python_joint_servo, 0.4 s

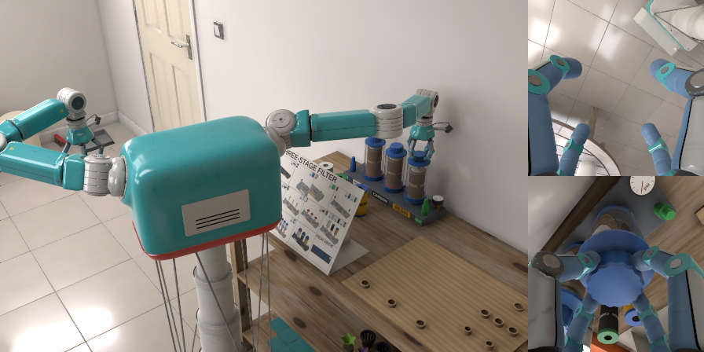R joints 115 137 -130 64 -82 82 23, 69 -814 230, 0 0 -100, -23 97 0, 41, tips 0 -27 122, 26 0 122, 0 27 122, -28 0 122. L joints 76 79 -53 125 -74 98 -31, 355 293 347, 0 0 -100, -9 -100 0, 80, tips 0 46 123, 47 0 123, 0 -47 123, -46 0 123. Torso joints 584. Base. Camera -1408 338 1259, 80 -30 -52, -38 -92 -5
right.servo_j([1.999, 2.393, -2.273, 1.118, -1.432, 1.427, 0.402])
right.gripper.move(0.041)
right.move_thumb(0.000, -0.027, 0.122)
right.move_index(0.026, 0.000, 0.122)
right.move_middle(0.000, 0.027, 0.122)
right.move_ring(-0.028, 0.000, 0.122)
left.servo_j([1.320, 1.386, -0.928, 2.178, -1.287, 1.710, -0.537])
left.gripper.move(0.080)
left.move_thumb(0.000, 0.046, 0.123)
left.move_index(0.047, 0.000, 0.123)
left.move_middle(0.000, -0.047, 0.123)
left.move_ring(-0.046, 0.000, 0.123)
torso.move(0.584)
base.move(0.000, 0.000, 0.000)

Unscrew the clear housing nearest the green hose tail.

right.servo_j([1.998, 2.393, -2.276, 1.124, -1.431, 1.422, 0.403])
right.gripper.move(0.026)
right.move_thumb(0.000, -0.010, 0.115)
right.move_index(0.002, -0.001, 0.111)
right.move_middle(-0.001, 0.003, 0.111)
right.move_ring(-0.003, -0.001, 0.111)
left.servo_j([1.319, 1.387, -0.928, 2.177, -1.288, 1.708, -0.539])
